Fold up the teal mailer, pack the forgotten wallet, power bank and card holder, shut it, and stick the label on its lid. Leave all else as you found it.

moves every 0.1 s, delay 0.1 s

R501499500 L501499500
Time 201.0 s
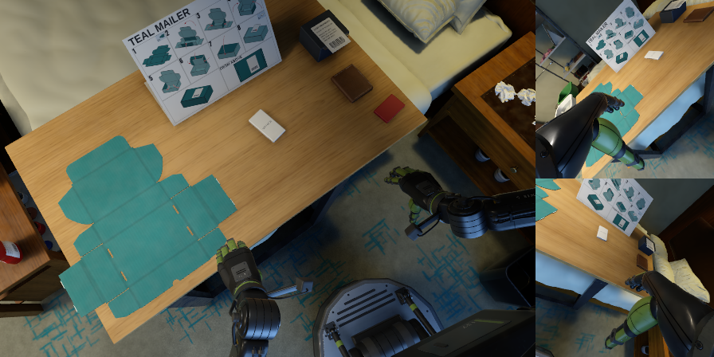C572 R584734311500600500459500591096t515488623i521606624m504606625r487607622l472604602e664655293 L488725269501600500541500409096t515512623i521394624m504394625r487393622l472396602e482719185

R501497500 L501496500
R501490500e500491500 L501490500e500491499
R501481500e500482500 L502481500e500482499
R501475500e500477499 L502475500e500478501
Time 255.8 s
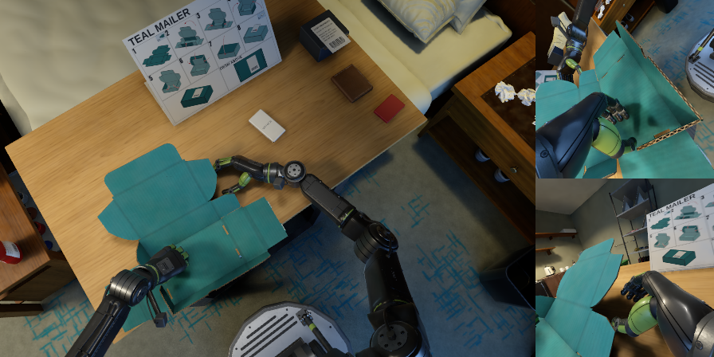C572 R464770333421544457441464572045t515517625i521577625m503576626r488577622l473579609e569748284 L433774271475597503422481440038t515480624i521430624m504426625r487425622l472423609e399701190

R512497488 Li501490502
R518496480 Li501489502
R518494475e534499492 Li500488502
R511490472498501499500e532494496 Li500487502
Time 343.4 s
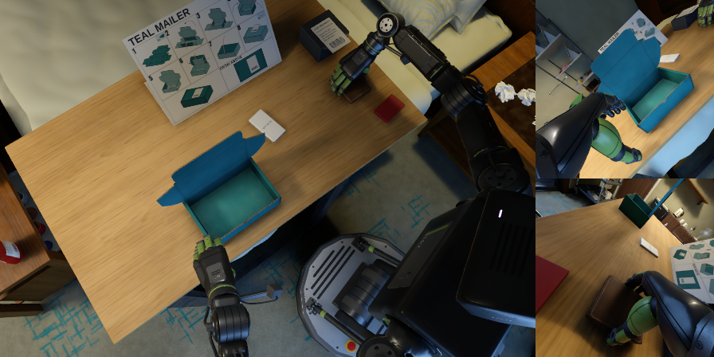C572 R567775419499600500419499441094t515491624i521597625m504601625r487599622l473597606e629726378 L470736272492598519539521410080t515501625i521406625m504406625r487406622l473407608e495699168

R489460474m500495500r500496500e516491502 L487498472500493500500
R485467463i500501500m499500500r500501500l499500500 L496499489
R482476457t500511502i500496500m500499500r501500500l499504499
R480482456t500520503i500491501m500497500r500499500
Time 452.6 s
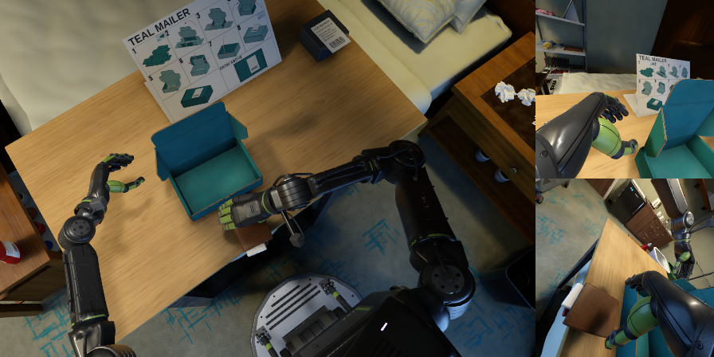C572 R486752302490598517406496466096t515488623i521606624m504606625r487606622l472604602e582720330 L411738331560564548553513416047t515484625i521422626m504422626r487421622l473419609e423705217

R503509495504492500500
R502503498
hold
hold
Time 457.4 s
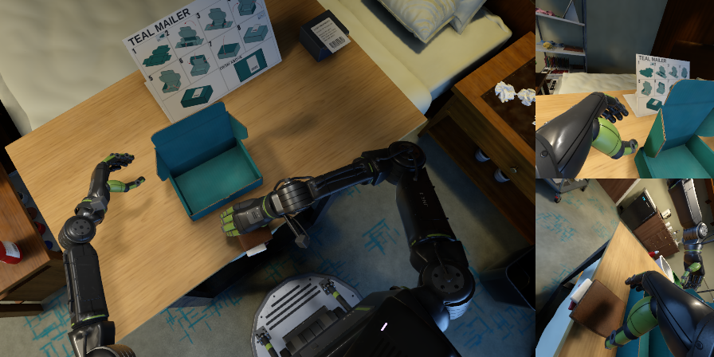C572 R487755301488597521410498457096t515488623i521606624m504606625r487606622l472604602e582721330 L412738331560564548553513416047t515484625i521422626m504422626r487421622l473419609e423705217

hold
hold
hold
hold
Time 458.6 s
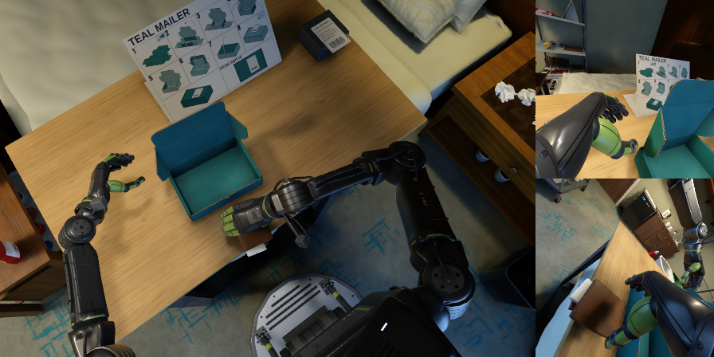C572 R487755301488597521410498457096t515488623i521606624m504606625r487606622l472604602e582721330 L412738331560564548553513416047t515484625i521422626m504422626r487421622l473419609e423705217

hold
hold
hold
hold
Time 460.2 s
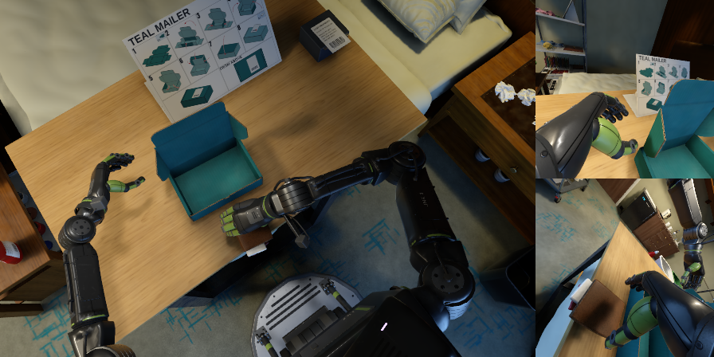C572 R487756301488597521410498457096t515488623i521606624m504606625r487606622l472604602e582721330 L412738331560564548553513416047t515484625i521422626m504422626r487421622l473419609e423705217

R501527499
R501523499
R501519499
R501513500
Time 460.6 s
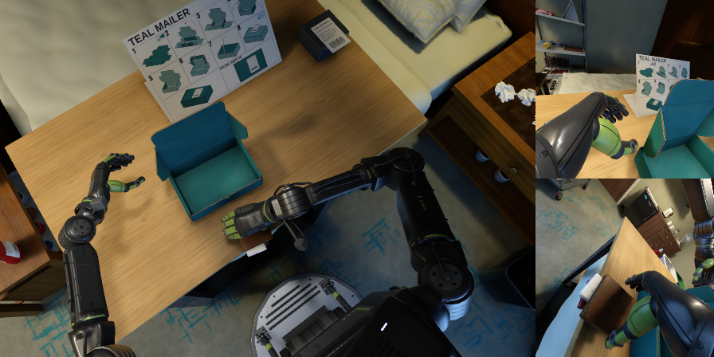C572 R487767300488597520410498457096t515488623i521606624m504606625r487606622l472604602e584726328 L412738331560564548553513416047t515484625i521422626m504422626r487421622l473419609e423705217

R501506499
hold
hold
R501499500t500511502i500492501m500495500r500495500l500496502
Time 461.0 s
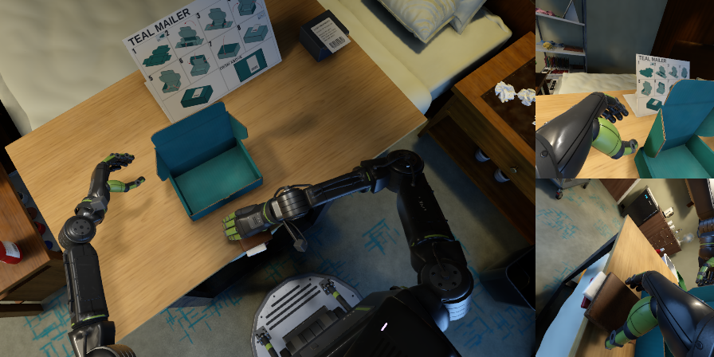C572 R487769300488597521410498457096t515487623i521606624m504606625r487606622l472604602e584728327 L412738331560564548553513416047t515484625i521422626m504422626r487421622l473419609e423705217

Ri500491501
Rt500504501i500492501m500495500r500495500l500496502
Ri500499500m500495500r500496500l500495503
Rm500495500r500495500l499495502
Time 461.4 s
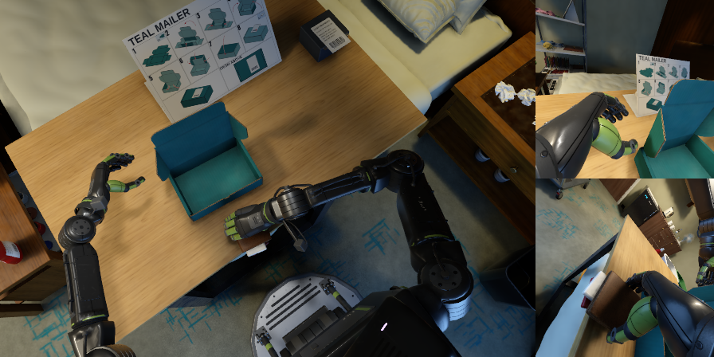C572 R487769300488597520410498457092t515493624i521599625m504601625r488601622l473597606e584728327 L412738331560564548553513416047t515484625i521422626m504422626r487421622l473419609e423705217

Rm500495500r500495500l500495502
Rt500503501i500497501m501500500r500494500l499500500
Rt500513502i500493501m500499500r500499500l500501500
Rt500522503i499489502m500497501r500499500
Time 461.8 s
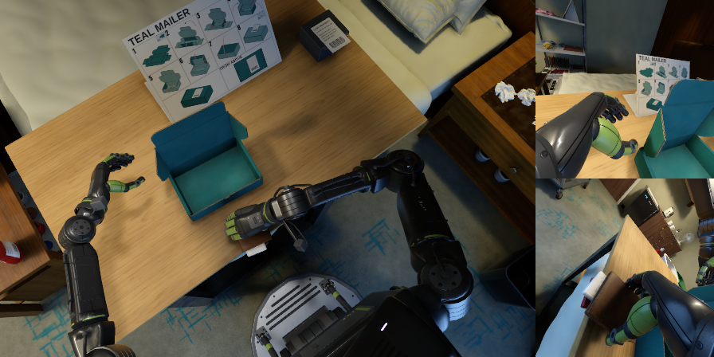C572 R487769300488597520410498457092t515492624i521598625m504598625r487597621l472593608e584728327 L412738331560564548553513416047t515484625i521422626m504422626r487421622l473419609e423705217

Rt500527502i499488501m500494500r500497500
Rt500523502i499487501
Ri500486502m500493500r501495501
Rt499521501
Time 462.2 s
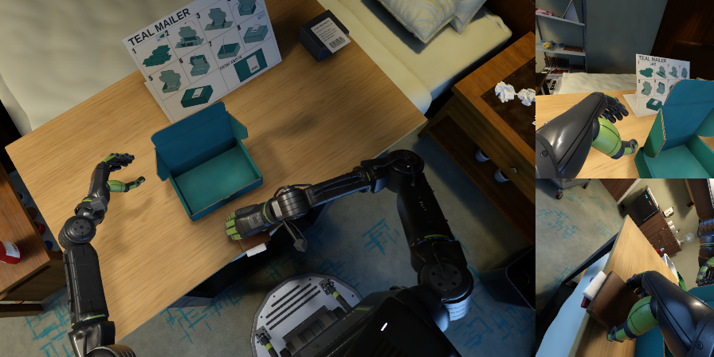C572 R487769301488597520410498457085t516497625i521597625m504597625r487597621l472594608e584728327 L412738331560564548553513416047t515484625i521422626m504422626r487421622l473419609e423705217

hold
R501496499
R501482499
R500466500
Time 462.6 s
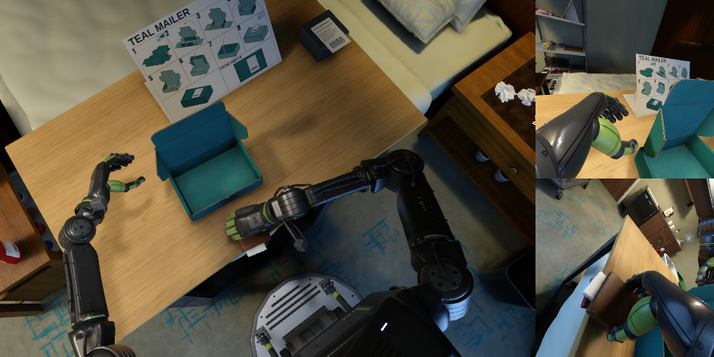C572 R487768300488597520410498457085t515497625i521596626m504597625r488597622l472594608e584728327 L412738331560564548553513416047t515484625i521422626m504422626r487421622l473419609e423705217

R498459504
R494461508
R487472518500499501500
R480484526500498500500
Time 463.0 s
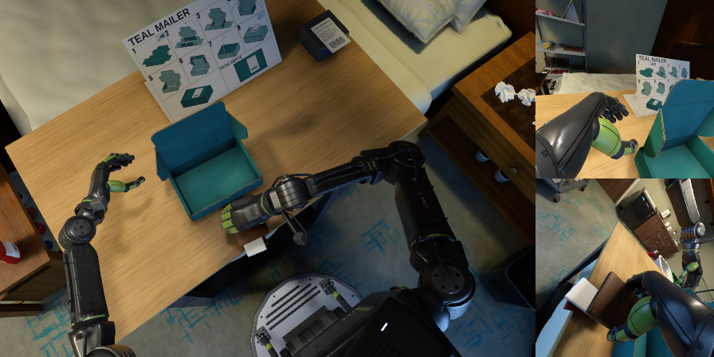C572 R485753303488597521410498457085t515497625i521596626m504597625r488597622l472594608e581721330 L412737331560564548553513416047t515484625i521422626m504422626r487421622l473419609e423705217

R476492532500497500500
R476497532500497501500
R477499532500498501500e482493499
R476499532501498500500 L502498499
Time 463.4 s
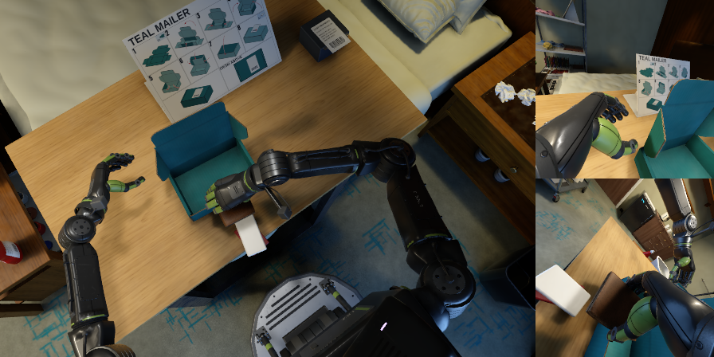C572 R474750317487597520411498454085t515497625i521596626m504597625r488597622l472594608e575718331 L412738331560564548553513416047t515484625i521422626m504422626r487421622l473419609e423705217

R476498532501497500500
R477500531
R478506530500499501500
R481511525
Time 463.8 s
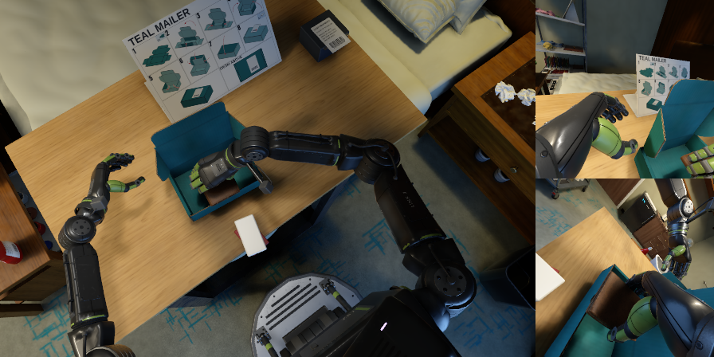C572 R463751331487597519413498451085t515497625i521596626m504597625r488597622l472594608e564715329 L412738331560564548553513416047t515484625i521422626m504422626r487421622l473419609e423705217

R490508515
hold
R502498500501500501500
hold
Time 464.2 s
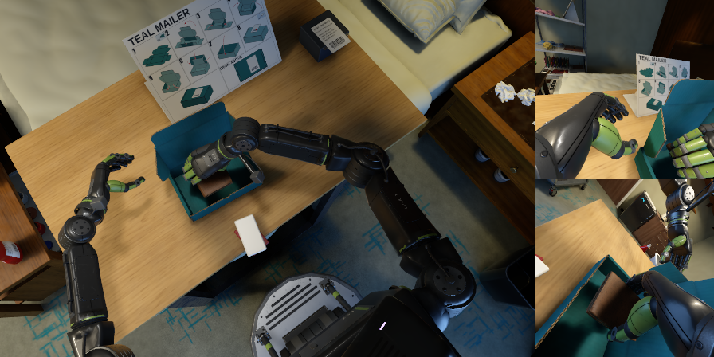C572 R459754336486597519413498450085t515497625i521596626m504597625r488597622l472594608e558715327 L412738331560564548553513416047t515484625i521422626m504422626r487421622l473419609e423705217

R501501500
R500512500
R500524500
R500530500
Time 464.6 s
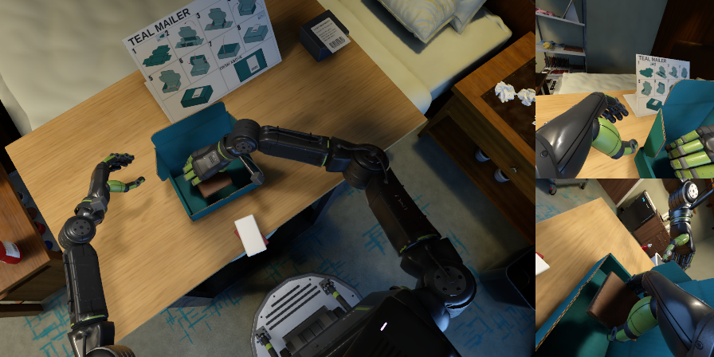C572 R459758336486597520413498450085t515497625i521596626m504597625r488597622l472594608e558716326 L412738331560564548553513416047t515484625i521422626m504422626r487421622l473419609e423705217

R500529501
R500527500
R501522500
R501516500
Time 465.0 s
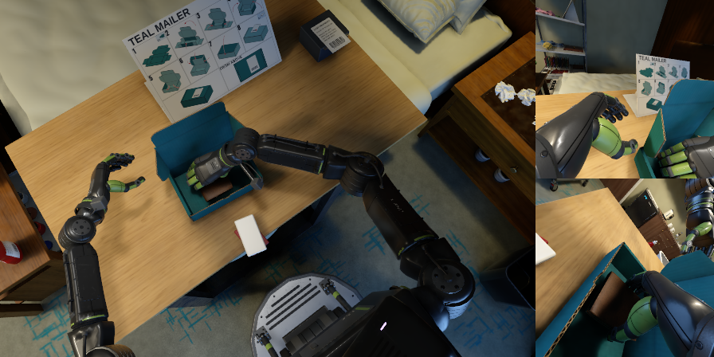C572 R458770337486597520413498450085t515497625i521596626m504597625r488597622l472594608e557723324 L412738331560564548553513416047t515484625i521422626m504422626r487421622l473419609e423705217

R501512500t500516502i500491501m501496500r500497500
R501506499t500505501i500497500m500499500r500499500
Rt500499500i500501500m500501500r500501500l500501500e499497501
Rt500498500i500503500m500503500r500503500l500503499
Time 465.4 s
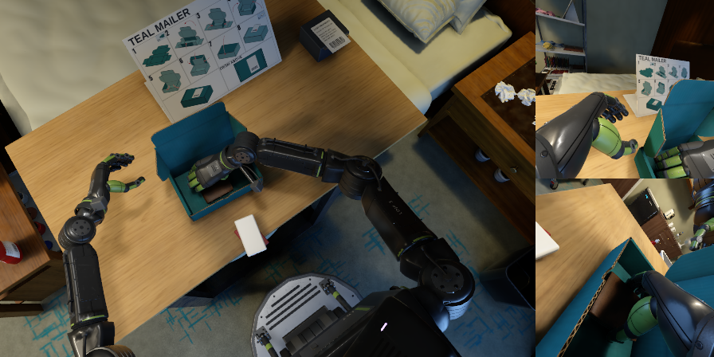C572 R458774336486597520413498450087t514495624i521597625m504597625r488598622l472594608e557725322 L412737331560564548553513416047t515484625i521422626m504422626r487421622l473419609e423705217

Rt501496500i500505500m500505500r500504500l500505498
Rt501494499i500506499m500508500r500508500l500508496
Rt501495499i500505499m500506500r500506500l500508496
Rt501495499i499503499m500503500
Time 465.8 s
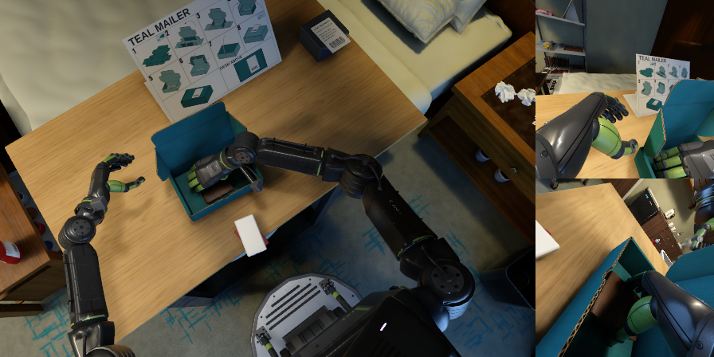C572 R458775337486597520413498450096t514490624i521604625m504605626r488605622l472599605e557724323 L412738331560564548553513416047t515484625i521422626m504422626r487421622l473419609e423705217

hold
hold
Rt501498500i500499501
Rt501499500
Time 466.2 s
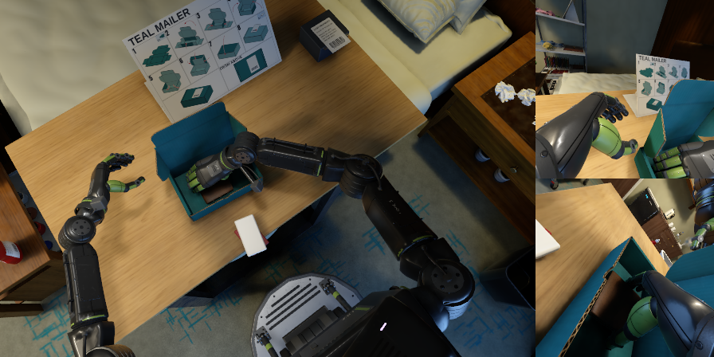C572 R458775337486597520413498450096t515487622i521607624m504606626r488606622l472604603e557724323 L412738331560564548553513416047t515484625i521422626m504422626r487421622l473419609e423705217

R502496499t501500500
R502483499t501501500
R501468500t500506502i500493501m500495500r500494500l500496502
R501458500t499511502i500491501m500488500r500489500l500492504
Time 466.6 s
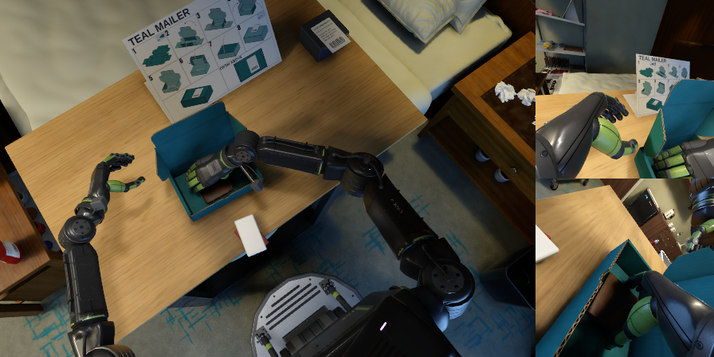C572 R458770337486597520413498450096t516487623i521605624m504606626r488606622l472604603e557723324 L412738331560564548553513416047t515484625i521422626m504422626r487421622l473419609e423705217

R502456498i500492501
R507458491499501499500i500496500m500496499
R514464482498503498500t500501500i500499500m500501500
R521478473497503498500t500505501i500496501m500499500
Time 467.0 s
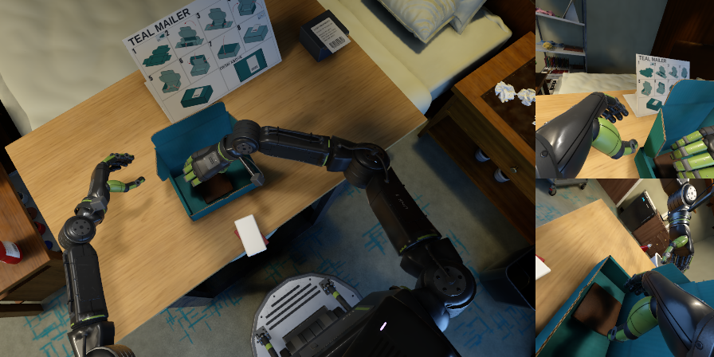C572 R460753334487597519413498451083t515498625i521595625m504595625r488595622l472596606e559716327 L412738331560564548553513416047t515484625i521422626m504422626r487421622l473419609e423705217

R525490465497503499500t500502500i500499500e522500507
R527499463497503499500t500505500i500497500e524502506
R527500463497502499500t500510501i500495500m500497500
R527500463497502498500t500499500i500501500m500501500
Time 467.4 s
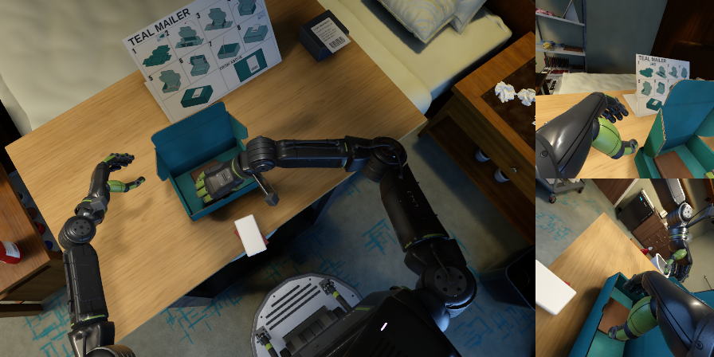C572 R470749319489598516410498456077t515502625i521592626m504594625r488595622l472596606e568715330 L412737331560564548553513416047t515484625i521422626m504422626r487421622l473419609e423705217

R528501462498503498500t500496499m500501500
R528503462498503498500
R526507464497502498500
R521519472498502499500
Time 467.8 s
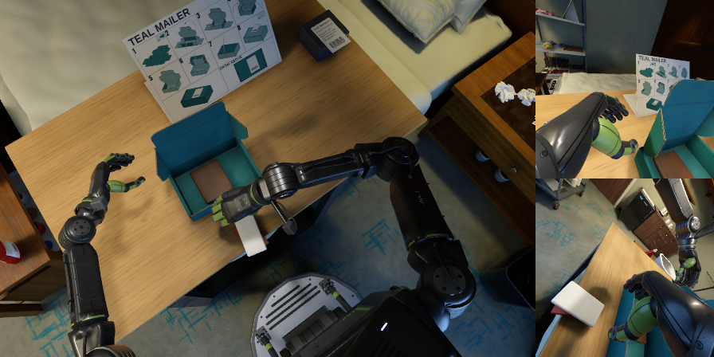C572 R482750303492599514409498459079t515500624i521594626m504594625r488595622l472596606e576717331 L412738331560564548553513416047t515484625i521422626m504422626r487421622l473419609e423705217

R514529481499501499500
R508522490
R503507496499500500500
hold
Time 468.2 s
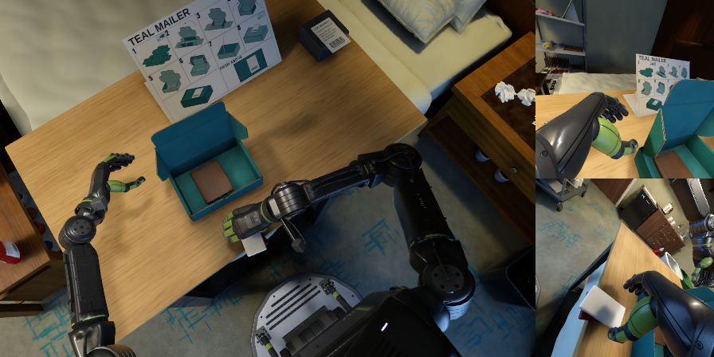C572 R487759296493599512408499461080t515499624i521594626m504594625r488595622l472596606e580723329 L412738331560564548553513416047t515484625i521422626m504422626r487421622l473419609e423705217

hold
R500510500
R500521500
R500524499
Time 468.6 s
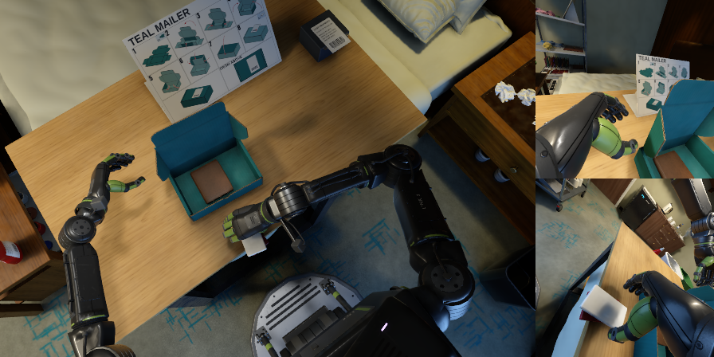C572 R487763296494599512408499461080t515499624i521594626m504594625r488595622l472596606e581724329 L412738331560564548553513416047t515484625i521422626m504422626r487421622l473419609e423705217

R500521499
R501517499
R501512499
R501505500
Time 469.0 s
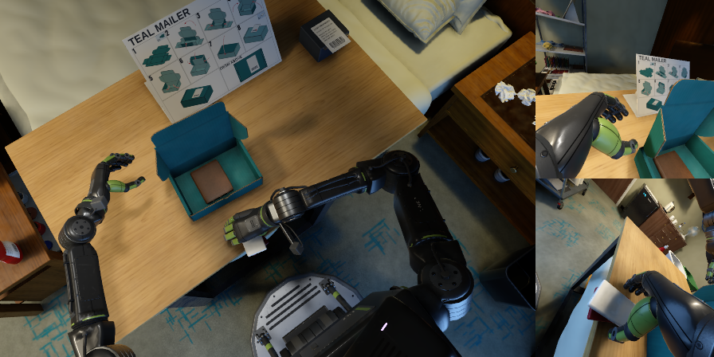C572 R486771296493599512408499460080t515499624i521594626m504594625r488595622l472596606e582728327 L412738331560564548553513416047t515484625i521422626m504422626r487421622l473419609e423705217

hold
hold
R501499500t500506500i500496500m500495500r500495500l500489503
Rl500488503
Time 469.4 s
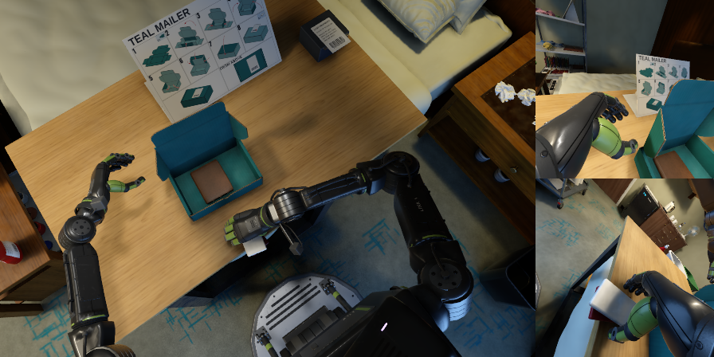C572 R486772296493599512408499461080t515499624i521594626m504594625r488595622l472596607e582729327 L412738331560564548553513416047t515484625i521422626m504422626r487421622l473419609e423705217

Rt500506500i500496500m500495500r500495500l500489502
Rt500506500i500496500m500495500r500495500l500494500
Rt500506500i500496500m500495500r500495500l500495500
Rt500505500i500496500m500495500r500495500l500495500
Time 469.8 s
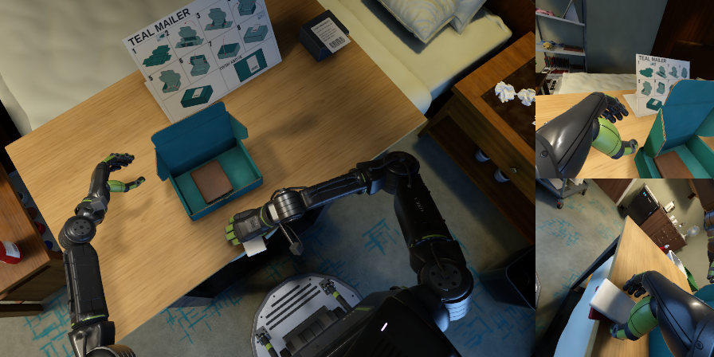C572 R486772296493599512408498461066t515507624i521588626m504587625r488588622l472582609e582729327 L412738331560564548553513416047t515484625i521422626m504422626r487421622l473419609e423705217

Rt500505500i500496500m500495500r500495500l500495500
Rt500505500i500496500m500495500r500495500l500495500
Rt500505500i500496500m500495500r500495500l500495500
Rt500499500i500496500m499500500r500495500l500495500
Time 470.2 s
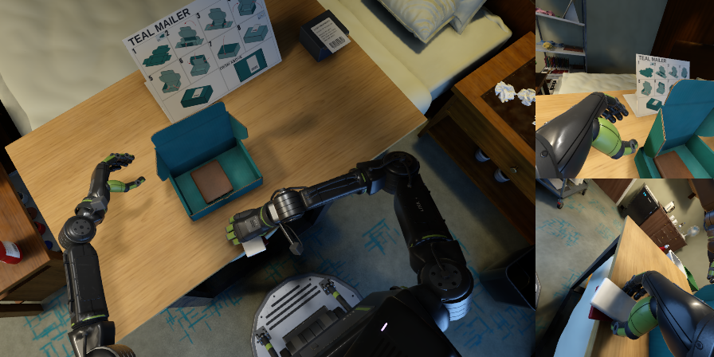C572 R486772296493599512408498461056t515512624i521583626m504582625r488582622l472576609e582729327 L412738331560564548553513416047t515484625i521422626m504422626r487421622l473419609e423705217

Ri500495500m500501500r499500500l500495500
Rt500504500i500499500m500499500r500499500l500505500
Rt500514499i500497499m500496499r500499500
Rt501523497i500493499m500494499r501497500
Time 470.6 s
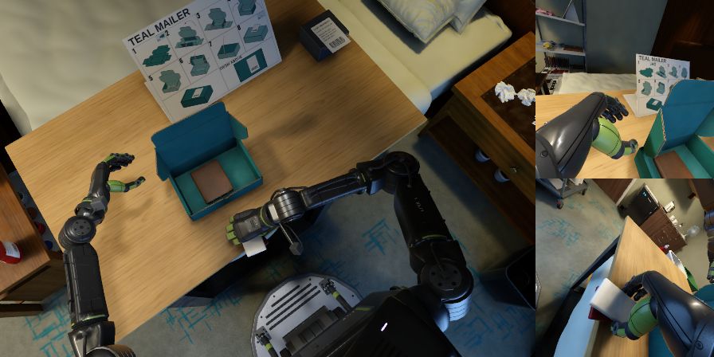C572 R486772296493599512408499461056t515511624i521581626m504582626r487581622l472574609e582729327 L412738331560564548553513416047t515484625i521422626m504422626r487421622l473419609e423705217

Rt501523497i500490499m500493499
Rt501523497i500488499m500492499r500496499l501500500
Ri500487499
Rt500522496l500499500
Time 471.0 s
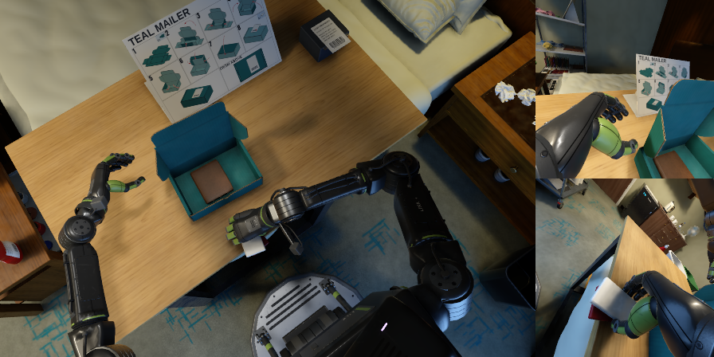C572 R486772296493599512408499461053t516514624i521581625m504581625r487581622l472578609e582729327 L412738331560564548553513416047t515484625i521422626m504422626r487421622l473419609e423705217

R501496499
R501480500
R500462500e493480508
R498453503e492474510
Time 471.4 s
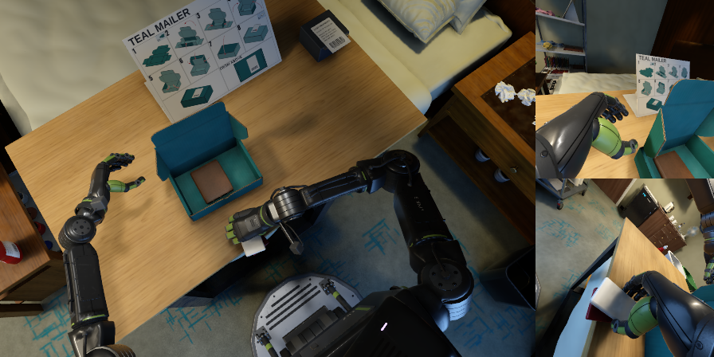C572 R486767296493599512408498461053t516513625i521581625m504581626r487580621l472577609e582728327 L412738331560564548553513416047t515484625i521422626m504422626r487421622l473419609e423705217

R495456507
R488468519500499500500
R481482529
R476491536500499500500
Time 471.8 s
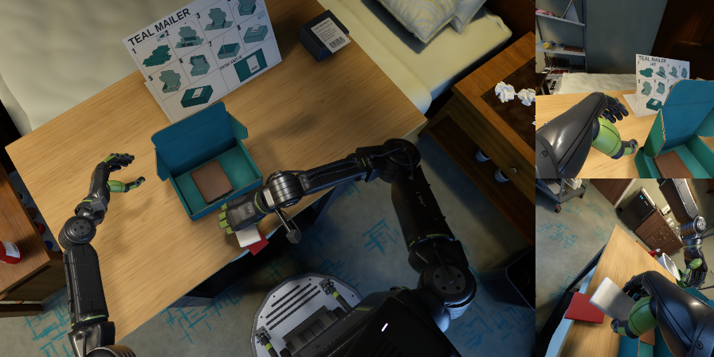C572 R482752302493599512408499460053t516514625i521581625m504581626r487580621l472577609e578718331 L412737331560564548553513416047t515484625i521422626m504422626r487421622l473419609e423705217

R474496537
R475499537500499501500
R476499536500498501500
R476499536
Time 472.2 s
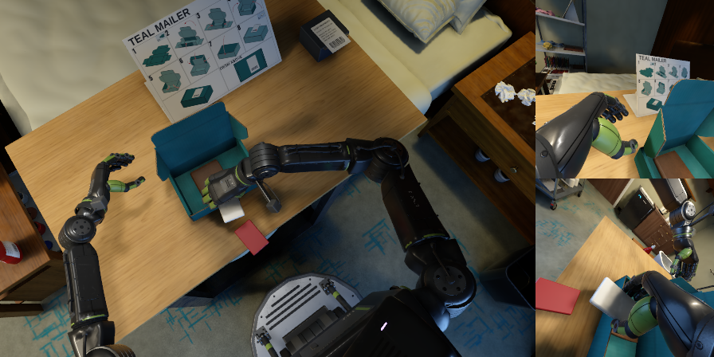C572 R471751318493599511409499458053t516514625i521581625m504581626r487580621l472577609e570716330 L412738331560564548553513416047t515484625i521422626m504422626r487421622l473419609e423705217

R475499537501499500500
R476504535
R480509530
R488507518501500501500
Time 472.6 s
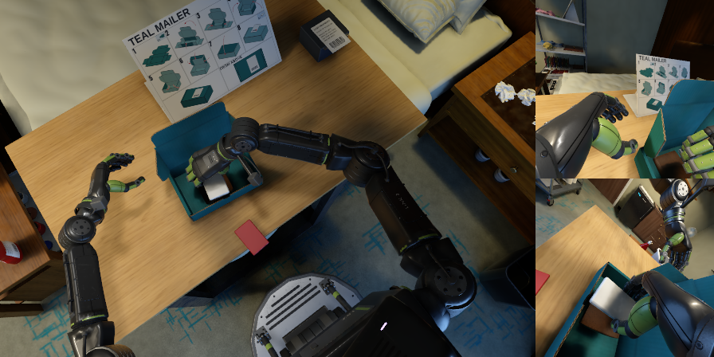C572 R460752334494599511410499457053t516514625i521581625m504581626r487580621l472577609e558714327 L412738331560564548553513416047t515484625i521422626m504422626r487421622l473419609e423705217

R497501506
hold
hold
hold
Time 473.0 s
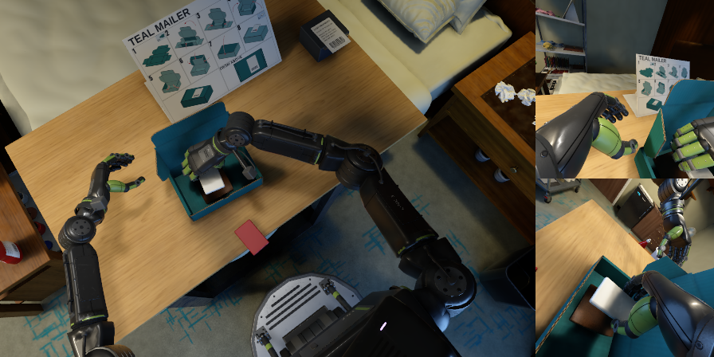C572 R458753337493599512410499456053t516514625i521581625m504581626r487580621l472577609e554714325 L412737331560564548553513416047t515484625i521422626m504422626r487421622l473419609e423705217

Rt499522496m501492498
R502500500
hold
hold
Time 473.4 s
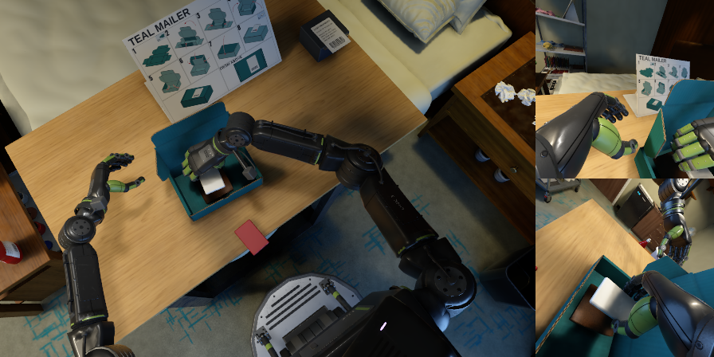C572 R458754337493599512410499457053t515513624i521581625m504581625r487580621l472577609e554714325 L412738331560564548553513416047t515484625i521422626m504422626r487421622l473419609e423705217

hold
R502513498500499500500
R502527498e499511496
R502532498500499500500e499514495
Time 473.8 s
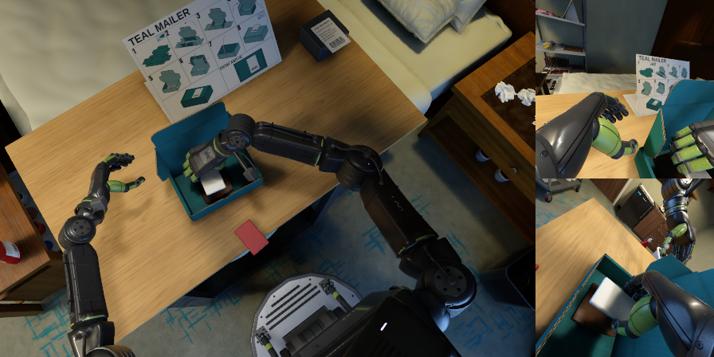C572 R458758336493599512410499456053t515513624i521581625m504581625r487580621l472577609e554715325 L412737331560564548553513416047t515484625i521422626m504422626r487421622l473419609e423705217

R502526499e498513495
R502521499e498509496
R502513499t499517497i500491499m500494499r500498500e498506497
R502506499t500506500i500497500m500498500r500499500
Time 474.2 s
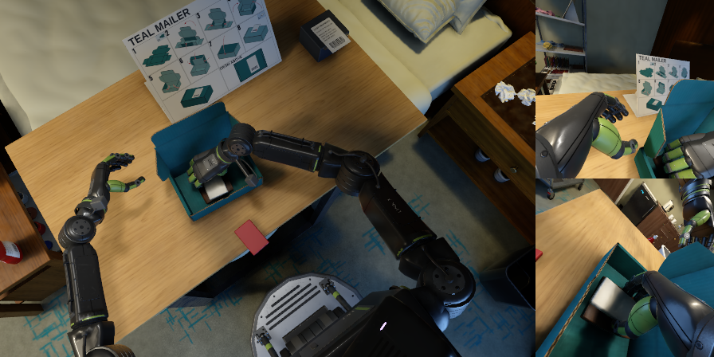C572 R458769336493599512411499455053t515513624i521581625m504581625r487580621l472577609e554720323 L412738331560564548553513416047t515484625i521422626m504422626r487421622l473419609e423705217

Rt500499500i500501500m500501500r500501500l500501500
Rt501497500i500504500m500503500r500503500l500504500
Rt501495500i500505500m500505500r500505500l500506500
Rt501487500i500513500m500512500r500512500l500514499
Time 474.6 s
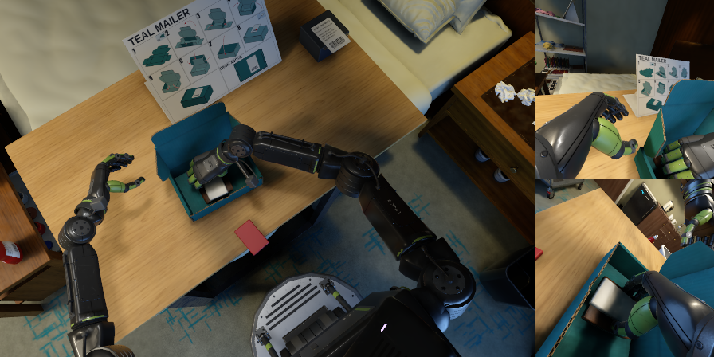C572 R458770336493599512411499455057t515511624i521583625m504583626r487582621l472579609e554721323 L412737331560564548553513416047t515484625i521422626m504422626r487421622l473419609e423705217

Rt501486500i500513500m500509500r500510500l501511499
Rt501486499
Rt500494499i500500499m500500499l500503499
Rt500505500i500498500m500499500
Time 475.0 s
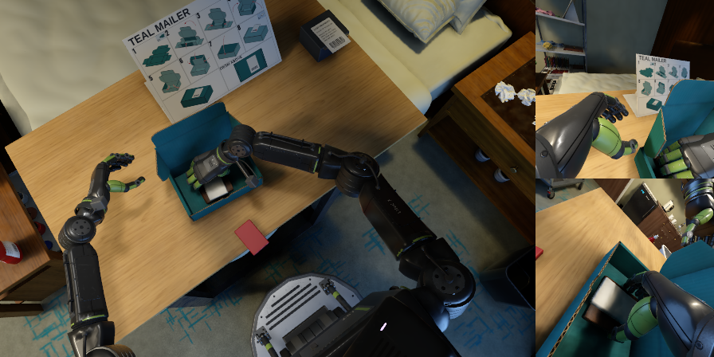C572 R458770336493599512411499455083t515497624i521596626m504593625r487593621l473592608e554721323 L412738331560564548553513416047t515484625i521422626m504422626r487421622l473419609e423705217

Rt500515501i500494501m500497500
Rt500522501i500491501m500495500
R501496500t501517500i500492501
R501481499t501508500i500497500m500499500l500501500
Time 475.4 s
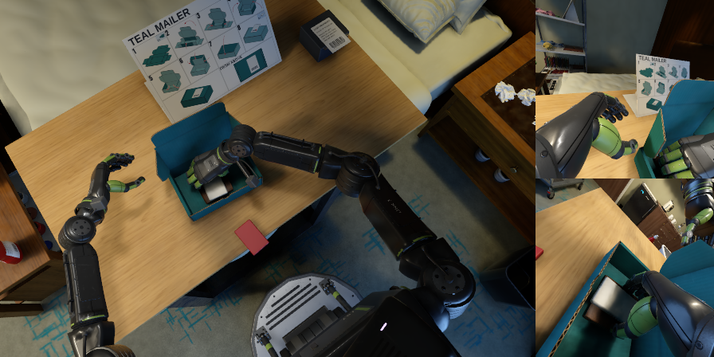C572 R458770336493599512411499455068t515508625i521592626m504589625r487593621l472594608e554721323 L412738331560564548553513416047t515484625i521422626m504422626r487421622l473419609e423705217

R501464498t500498500i500499500m500503500
R505454494500499500500t499487500i500504499m500505500r500501500
R511456487499498500500
R519469475499496500500t500492499l500502499e518490510
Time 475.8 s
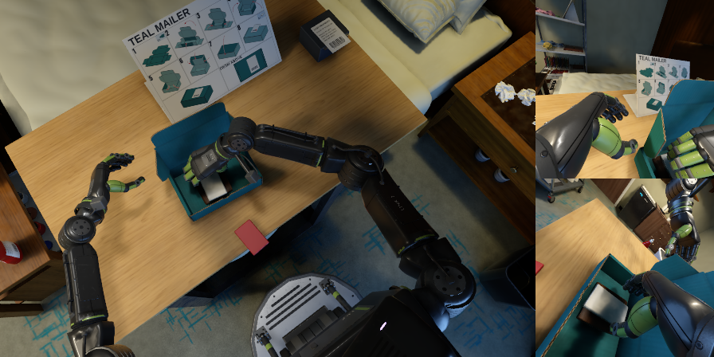C572 R459756334493599512411499454072t515505625i521591626m504592625r487593621l472593608e555716325 L412738331560564548553513416047t515484625i521422626m504422626r487421622l473419609e423705217

R526485465499494500500i500501500e525497510
R530496459499494499500e526505507
R531500458499494499500e524507505
R531501458499493499500
